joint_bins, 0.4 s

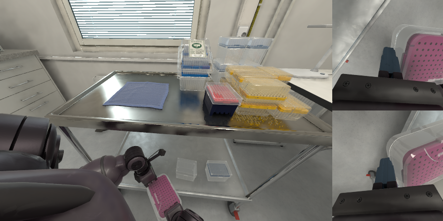R joints 88 28 -84 116 -149 78 -62, 432 114 544, 5 32 -95, 15 93 32, 0. L joints 13 21 9 134 33 -83 0, 451 274 538, 23 -27 -94, -22 -95 22, 0. Torso joints 14. Camera 357 67 1099, 51 62 -60, 77 -64 0

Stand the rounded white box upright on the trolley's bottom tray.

124 116 127 91 121 92 115 0 134 136 137 96 143 147 111 1 128
